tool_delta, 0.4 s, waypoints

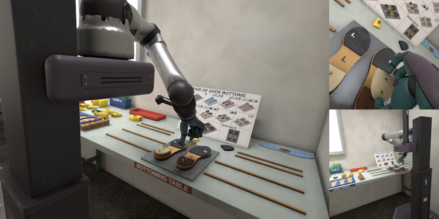R 108 285 669, 0 100 0, 57 1 82, 34, tips 15 13 111, 15 79 110, 7 45 63, -10 43 56, -22 42 51. Base. Camera 378, 2 23 97, 100 -7 0

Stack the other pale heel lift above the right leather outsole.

R500501500500500501484t500505499i500495499m500500501r500500500l500500500 B471489500
